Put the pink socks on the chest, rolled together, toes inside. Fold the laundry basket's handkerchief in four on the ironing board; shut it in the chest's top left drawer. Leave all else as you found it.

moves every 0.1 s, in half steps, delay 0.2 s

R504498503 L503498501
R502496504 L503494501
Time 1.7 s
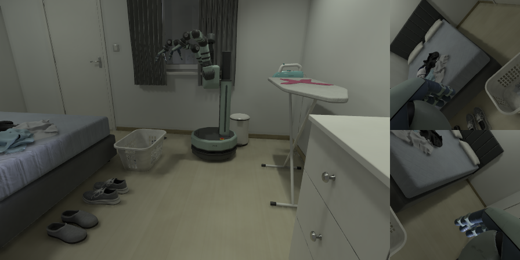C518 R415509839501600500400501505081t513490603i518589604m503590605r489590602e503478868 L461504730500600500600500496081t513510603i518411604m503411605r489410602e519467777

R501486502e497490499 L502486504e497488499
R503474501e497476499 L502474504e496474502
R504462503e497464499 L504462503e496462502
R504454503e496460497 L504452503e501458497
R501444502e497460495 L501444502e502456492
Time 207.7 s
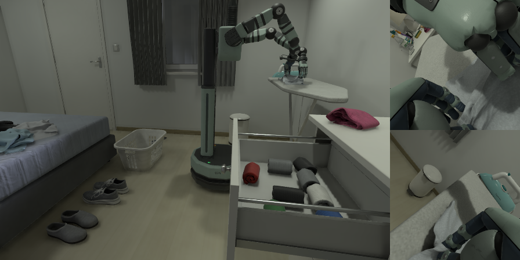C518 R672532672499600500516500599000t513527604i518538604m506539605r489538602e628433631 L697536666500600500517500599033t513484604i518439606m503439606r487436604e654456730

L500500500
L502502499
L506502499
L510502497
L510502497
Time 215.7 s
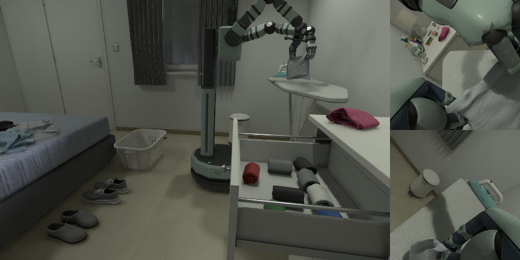C518 R667502648500600500516500599000t513527604i518538604m506539605r489538602e609415618 L695503643500600500516500599000t511461604i522456606m503463604r490462602e647447716

hold
hold
hold
R502498524 L500498525
R507500551 L505498552
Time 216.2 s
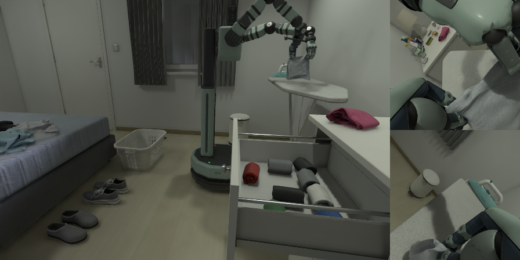C518 R667502648500600500516500599000t513527604i518538604m506539605r489538602e609415618 L695503643500600500516500599000t511461604i522456606m503463604r490462602e647447716

R513500579 L513498579
R518500597 L518500597
R519500603 L517500604
R520500605 L517500604
R516500602 L517500604
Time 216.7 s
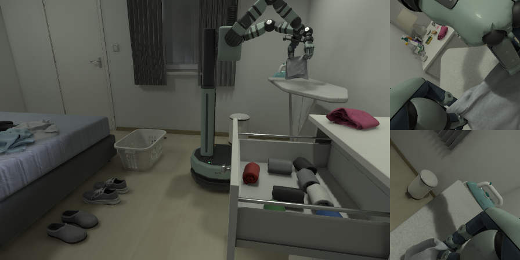C518 R670502666500600500516500599000t513527604i518538604m506539605r489538602e614416629 L698504660500600500515500599000t511461604i522456606m503463604r490462602e649439731

R516500602 L516500602
R517500604 L516500602
R517502600503500501500 L517502600
R515506583504502500500 L514506586502502499500
R511512560506502499500 L510512561506502499500
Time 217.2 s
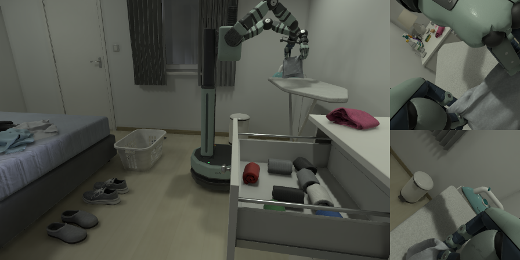C518 R676503694500600500516500599000t513527604i518538604m506539605r489538602e620422643 L704504689500600500515500599000t511461604i522456606m503463604r490462602e649436748

R500522518510500497500 L502522517511500499500
R491532475513500495500 L491532475514500497500
R487540441514500497500 L485538442516500496500e507512453
R484542427512500498500 L482540428514500497500e509520445
R483542425510500497500 L483542425511500499500
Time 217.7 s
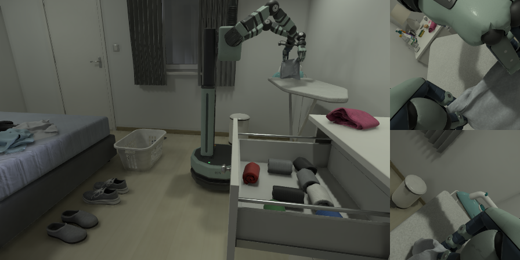C518 R677509702501600508516492598000t513527604i518538604m506539605r489538602e624426642 L705510696502600508516492598000t511461604i522456606m503463604r490462602e649437745

R481544426508500498500m498492496 L484542427506498499500
R481544426 L481542426504500498500
R481546426502500499500 L481544426504500498500
R482546428502500499500t503525491 L482546428
R484548427503500501500t503525490 L483546430502500499500
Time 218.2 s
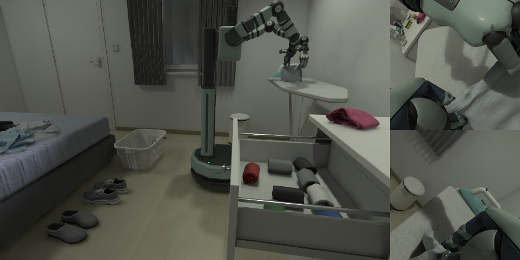C518 R673521682503599515516485598000t513527604i518538604m503538605r489538602e626431629 L701522676503599515516484597000t511461604i522456606m503463604r490462602e650445729

R484546432 L484546432502500499500
R484544436 L485544438
R485542442 L486542444
R486540448 L486538448
R486536453 L487534455
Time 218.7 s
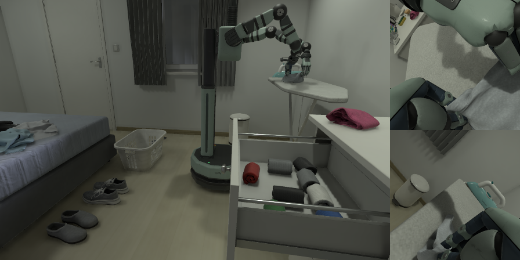C518 R670534663503599517516483597000t513527605i518538604m502538605r489538602e627438618 L698535657503598517516483597000t511461604i522456606m503463604r490462602e649459715

R489530458 L489530463
R491520471 L493522474
R493514483 L492512484
R496506493 L493504495
hold
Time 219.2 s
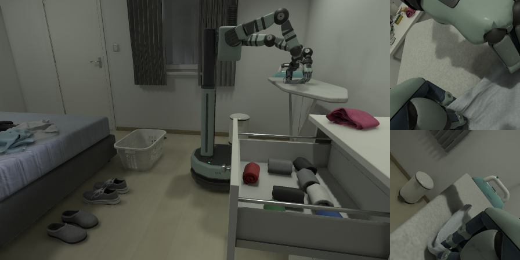C518 R667542652503598517516483597000t513527605i518538604m502538605r489538602e627444613 L696543646503598517516483597000t511461604i522456606m503463604r490462602e645474706

hold
hold
hold
R497500504
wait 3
R499500503t502522492i498490495m501496497r500502501 Lt503482491i495513494m501503498r500498501
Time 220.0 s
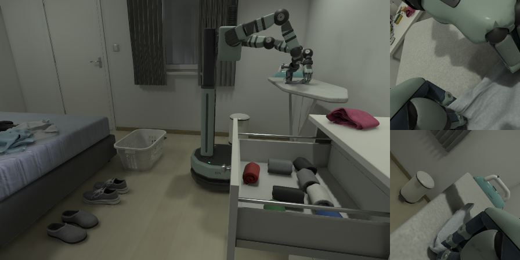C518 R667543651503599517516483597000t513527605i518538604m502538605r489538602e628444613 L696543645504599517516483597000t511461604i522456606m503463604r490462602e644475705

Rt501509497i500504500m500507500r499511502 Lt502498498i496503498m500492501r500492501
Rt500494499i500517502m500519500r499519502 Lt501518501i497488500m500479502r499479501
Rt500487500i500523501m501525501r500523500 Lt501523501i496485499m499475502r499478501
R497498504501500497500t500483501i499522500m501519500 Lt502527500i497481498m501481500r500485499
Rt500490501i499513500 Lt501515499i498487499m501490499r501492499
R498496501500500500500i500505499 Lt500506499i499494500r501495499
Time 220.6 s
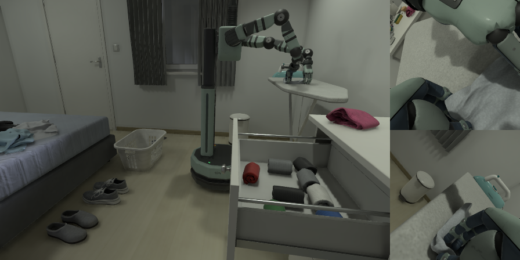C518 R667543651503598517516483597029t513518604i518559606m503560606r489561603e628445613 L696543645504599517516483597026t512480605i518442605m502440606r489441603e644475705

Ri500501500 Lt500500501
R499498503 Lt500499500
Lt500499500
hold
hold
hold
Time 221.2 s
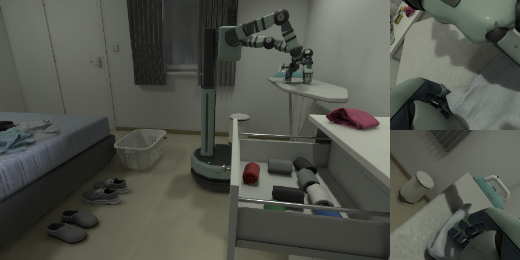C518 R667543651503598517516482597037t513514605i518564605m503563605r489564603e628445612 L696544645504599517516483597036t513485604i517436605m503437605r490436602e644475705

L494496506
hold
R498496501
R498490501 L495490503
R496482502 L495480503
R497470504 L493466504
R497454504 L494452506
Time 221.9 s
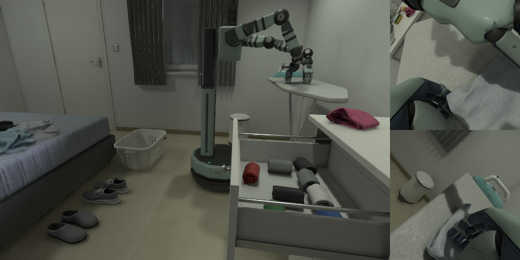C518 R668542651503598517516482597037t513514605i518564605m503563605r489564603e627444612 L696543645504599517516483597036t513485604i517436605m503437605r490436602e645474706

R496450502e483470493 L495450507
R498458501 L494458506
R499472503 L495470503
R499486503
hold
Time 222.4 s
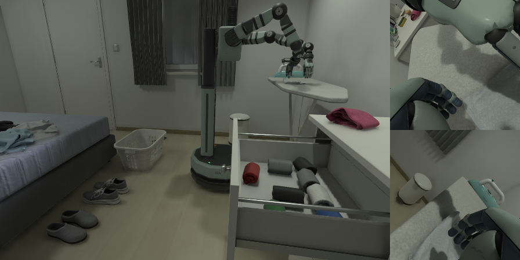C518 R667531651503598517516483597037t513514605i518564605m503563605r489564603e623435612 L695532645504599517516483597036t513485604i517436605m503437605r490436602e646463708

hold
hold
hold
hold
L495498507
hold
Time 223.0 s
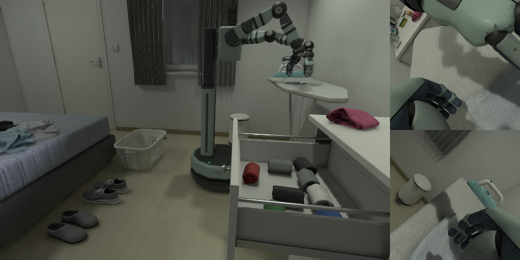C518 R667530651503598517516483597037t513514605i518564605m503563605r489564603e623435612 L696531645504598517516483597036t513485604i517436605m503437605r490436602e646463708

hold
hold
R501500522494500501500t500497500i500503500m500504500r500503499 L501496515496500500500t500498500i500501500r500501500
R504500546488500502500t500494500i500506500m500507500r500507499 L509496529490500503500t500491499i500505499m500503499
R508502570481500503500t500494500i500506500 L515494544484500504500t500498500i500501500m500501500
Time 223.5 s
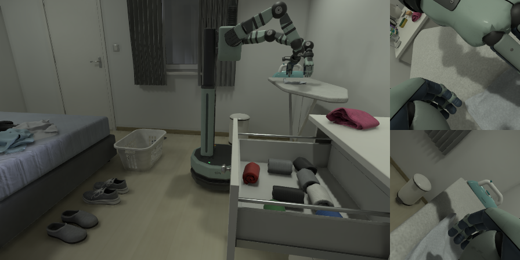C518 R668530653503599516516484597038t513514605i518565605m503564605r489564602e623435614 L696531646504599516516484597036t513485604i517436605m503437605r490436602e647461709

R510508583479500502500 L517494552480500504500t500501500
R509516577483500502500 L513492545481500503500
R507522560489500501500 L507494530488500502500
R504528537 L502498512494500501500
R500532518 L499500503
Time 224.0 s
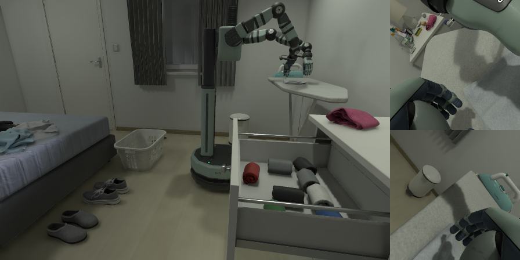C518 R670534671500600500516500599049t513509605i518570605m503570605r489571602e628433631 L700530657500600501516499599033t513483604i517437605m503438605r490436602e652458722

R499534507500500500500
R499532503
R498526501
R496518502
R496508502
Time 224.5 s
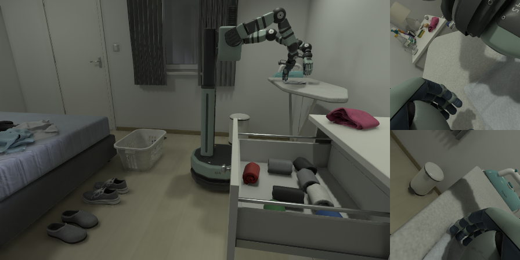C518 R671543673500600500516500599049t513508605i518570605m503570605r489571602e631440634 L700530657500600500516500599034t513484604i517437605m503438605r490436602e652459723

hold
hold
L496498502
hold
hold
R497498499 L497498499
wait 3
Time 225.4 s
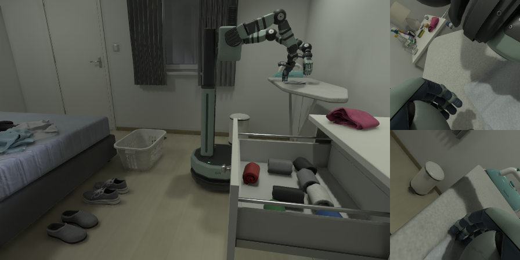C518 R671544673500600500516500599049t513508605i518570605m503570605r489571602e631440634 L701530657500600500516500599034t513484604i517437605m503438605r490436602e652459723

R498500501
R498504501
R497506499
R497508499
hold
hold
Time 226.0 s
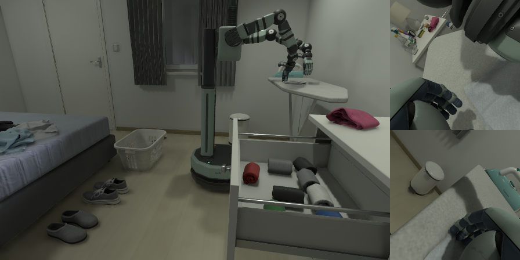C518 R671544673500600500516500599049t513508605i518570605m503570605r489571602e632441634 L700530657500600500516500599034t513484604i517437605m503438605r490436602e652459723

Rm501501500
hold
hold
R496494497t499504500i500497500m500497500r500497500 L492502493
R495482496t499505500i500495500m500495500r500495500 L487504484
R496468493 L481506474
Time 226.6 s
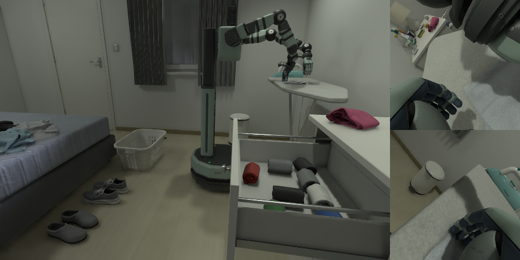C518 R671544673500600499516501599049t513509605i518570605m504570605r489570602e631441634 L700530656500600500516500599034t513484604i517437605m503438605r490436602e652459722

R494458485t500504500i500495500m500495500r500495500 L476508468
R491466466t500504500i500495500m500495500r500495500 L472510465
R490478447t500504500i500495500m500495500r500495500 L473510462
R488492431t500501500i500499500m500499500 L475512461
R487500425t501508498i500495499m500498499 L478512462
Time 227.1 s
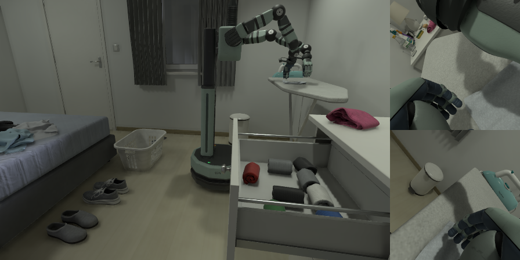C518 R669536666500600500516500599034t512515605i518562605m504562605r489563602e628434629 L695533648500600501516499599034t513484604i517437605m503438605r490436602e650461717

R488504434t500501500i500499500m500499500 L484508470
R490502451t500503500i500498500 L486506478498498501500
R494500476t501510498i500494499m500496499 L489502492
R497498495t500499500i500501500m499500500 L494500501499500498500
Rm500501500
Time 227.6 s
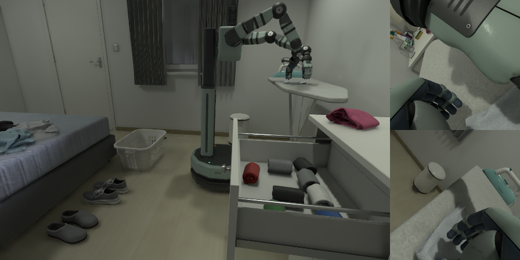C518 R667537651500600500516500599026t513521604i518558605m504560605r489561602e626434621 L691536640499600500515500599034t513484604i517437605m503438605r490436602e648464712

Rm500502501
hold
R498504501 L497504504
R496510502 L497510504
R497516504 L497518504
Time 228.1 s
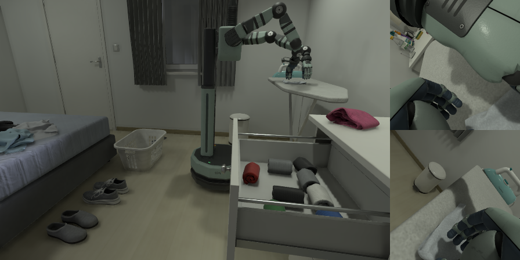C518 R667537651500600500516500599030t513518604i518561605m504561605r489561602e626434621 L691536640500600500516500599034t513484604i517437605m503438605r490436602e648464712

R499520503 L497524504
R499522503 L497526504
R499522503 L497524504
R496518502500498500500 L496520505
R496512502 L496516505
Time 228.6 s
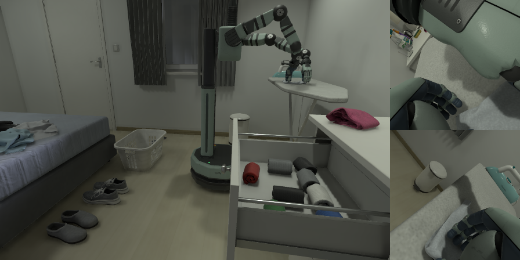C518 R668542651500600500516500599030t513518604i518561605m504561605r489561602e628438621 L692542640500600500515500599034t513484604i517437605m503438605r490436602e648470711

R496506502
hold
hold
hold
L496500502t500501501
R498502501 L495502503
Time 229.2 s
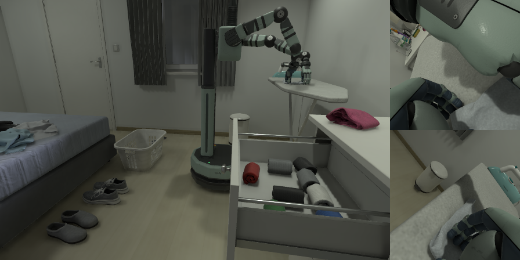C518 R667544651500600501515499599030t513518604i517560605m504561605r489561602e629440621 L692545640500600500516500599034t513484604i517437605m503438605r490436602e648472711

L496504505
hold
R498504501
Lt500501500
hold
hold
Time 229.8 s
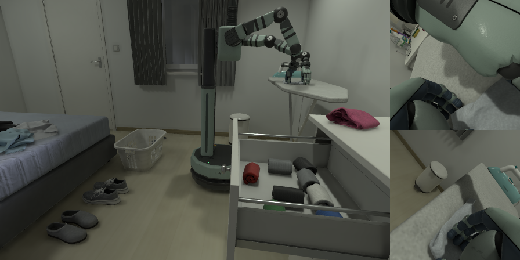C518 R668544651500600501515499599030t513518604i517560605m504560605r489561602e629440621 L691545640501600500516500599033t513483605i517437605m503438605r490436602e647472710

R496502502t500503500i500498500m500497500r500497500 Lt500496500i500503500m500503500r500504500
R497502504t500505500i500496500m500496500r500496500 L497504506t500495500i500505500m500505500r500505500
Rm500496500r500496500 L498504508r500505500
R499504503t500504500i500496500m500496500r500496500 L498504508t500495500i500505500m500505500r500505500
Rt500504500i500496500m500496500r500496500 L498504508t500495500i500505500m500505500r500505500
R498504501i500496500m500496500r500496500 L498502508i500505500m500505500r500506500
R498504501t500504500i500496500m500496500r500496500 L498504508t500496500i500505500m500505500r500506500
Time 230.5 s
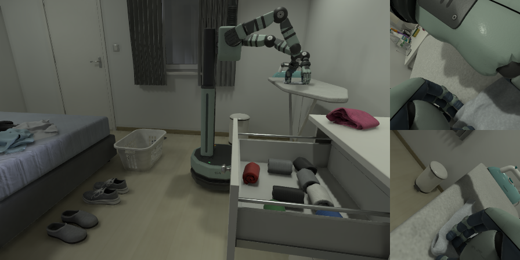C518 R668544652500600501515499599021t513522604i517556605m503556605r489556602e629440621 L692545641501600500516500599023t513479605i517443605m503443605r490443602e648472711

R498504501t500504500i500495500m500496500r500496500 L499504507t500496500i500505500m500505500r500506500
R498504501t500504500m500496500r500496500 L499502507t500496500i500505500m500505500r500506500
R498504501t500504500i500495500m500495500r500496500 L498502508t500496500i500505500m500505500r500506500
Rt500504500i500494500m500495500r500496500 Lt500495500i500505500m500506500r500506500
Rt500505500i500494500m500495500r500496500 L497504504i500505500m500506500r500506500
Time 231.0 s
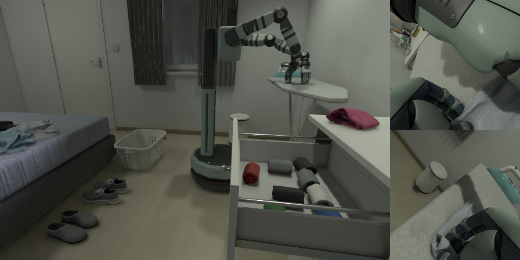C518 R668544653500600501515499599012t513527605i517552606m503551605r489549602e629440622 L692545643500600500516500599009t513472604i517451605m503451606r490453603e649470713

Rt500505500i500498499m500495500r500496500 Lt500495500i500506500m500506500r500506500
R498504496t500506500m500494500r500495500 Lt500494499i500506499m500506499r500506500
Rt500507499m500494499r500495500 Lt500493499i500507498m500507499
Rt500505499i500498500m500498499r500497500 Lt500493498i500505498m501504498
Rt501512496i500493499m500496498r500498500 Lt501484495i499509497m501505497
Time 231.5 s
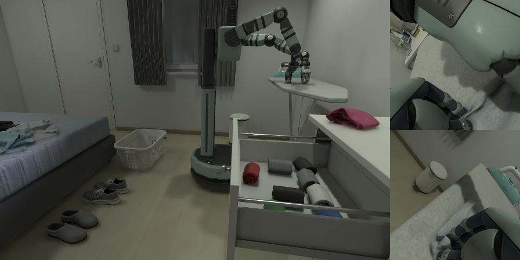C518 R668544653500600501515499599007t513529606i517550605m503547606r489543602e629440622 L692545643501600500516500599002t513471605i518456606m503457607r490461603e649470713

R499500498t501520492i500489496m501493496 L497500504t502476490i498513494m501508495
R498486501t502524489i499486494m501492496 L499484507t502475489i498515493
R498468505t502522490i499488495 L501464511
R498448510 L503444514i501515494
R497440511 L500438518
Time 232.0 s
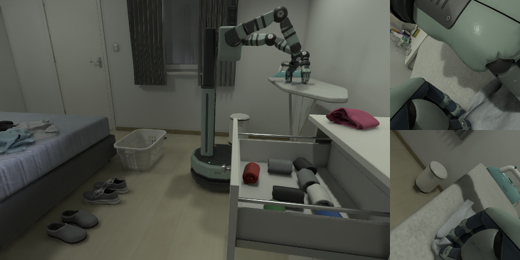C518 R668541653500600500515500599001t513533604i517548605m504546606r489542602e628438622 L692542644500600500516500599000t513469605i518457606m502457606r490462603e649466714

R498450508 L500446516
R498466505 L501462511m502508496
R499484503 L500482504
Rr501498500
Lt502475489
